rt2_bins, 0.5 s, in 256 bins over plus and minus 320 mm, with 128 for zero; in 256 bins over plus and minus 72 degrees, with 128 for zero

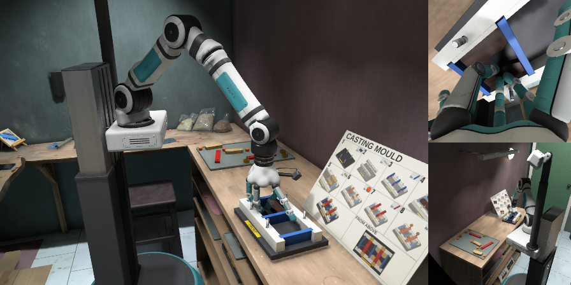R 495 -363 57, 1 0 -100, -97 -26 -1, 12, tips 0 -14 147, 112 -36 129, 9 11 147, -8 11 147, -112 -37 130. Base. Camera 295 -1234 584, 6 94 -33, 100 -7 -3

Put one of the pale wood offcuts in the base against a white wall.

0 123 153 144 128 128 131 207 128 124 128 128 128 128 129 130 127 127 129 127 128 128 128 128 128 128
